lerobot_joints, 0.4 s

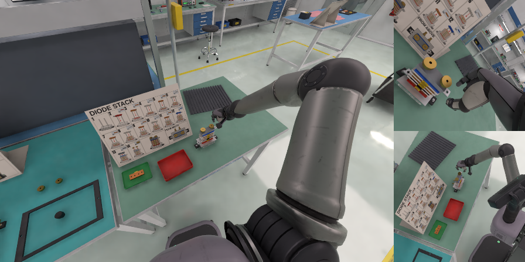R joints 136 34 1 101 -51 0 8, 540 -266 128, 0 0 -100, 98 20 0, 21, tips 12 16 104, 13 63 105, 5 36 62, -9 33 55. Torso joints 807. Base. Head -18 52. Camera 122 -26 672, 58 -19 -79, -31 -95 0
{"j1.pos": 135.7, "j2.pos": 33.9, "j3.pos": 0.5, "j4.pos": 101.3, "j5.pos": -50.6, "j6.pos": 0.1, "j7.pos": 8.3, "grip.pos": 26, "thumb_x.pos": 12.4, "thumb_y.pos": 16.3, "thumb_z.pos": 104.3, "index_x.pos": 12.9, "index_y.pos": 62.7, "index_z.pos": 105.3, "middle_x.pos": 5.1, "middle_y.pos": 36.4, "middle_z.pos": 62.2, "ring_x.pos": -8.7, "ring_y.pos": 33.5, "ring_z.pos": 55.1, "t1.pos": 806.7, "forward.pos": 0.0, "left.pos": 0.0, "turn_left.pos": 0.0, "pan.pos": -18.0, "tilt.pos": 52.0}

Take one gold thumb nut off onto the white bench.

{"j1.pos": 136.2, "j2.pos": 15.6, "j3.pos": -10.9, "j4.pos": 117.7, "j5.pos": -13.3, "j6.pos": 40.8, "j7.pos": 0.7, "grip.pos": 26, "thumb_x.pos": 12.4, "thumb_y.pos": 15.6, "thumb_z.pos": 104.4, "index_x.pos": 12.9, "index_y.pos": 62.9, "index_z.pos": 105.2, "middle_x.pos": 4.7, "middle_y.pos": 36.7, "middle_z.pos": 61.7, "ring_x.pos": -8.8, "ring_y.pos": 34.2, "ring_z.pos": 54.7, "t1.pos": 806.3, "forward.pos": 0.0, "left.pos": 0.0, "turn_left.pos": 0.0, "pan.pos": -18.0, "tilt.pos": 51.9}
